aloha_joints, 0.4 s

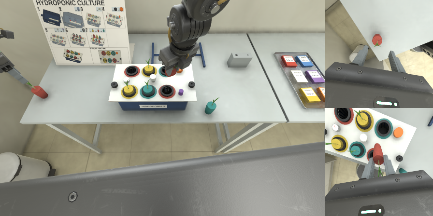R joints 120 15 -114 121 -62 2 -11, 485 -91 1056, 26 8 -96, 43 -90 4, 26. L joints 112 45 -133 68 -70 25 -115, 578 516 1000, -1 0 -100, -73 -68 1, 58. Torso joints 766. Base. Camera 116 -7 1444, 49 -6 -87, -12 -99 0
[1.954, 0.779, -2.325, 1.184, -1.227, 0.432, -2.012, 0.52, 2.089, 0.255, -1.982, 2.104, -1.075, 0.028, -0.200, 0.24, 0.766, 0.000, 0.000, 0.000]

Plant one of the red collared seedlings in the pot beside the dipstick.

[1.946, 0.774, -2.328, 1.165, -1.223, 0.433, -2.024, 0.52, 2.107, 0.194, -2.024, 2.106, -1.056, 0.016, -0.889, 0.19, 0.766, 0.000, 0.000, 0.000]
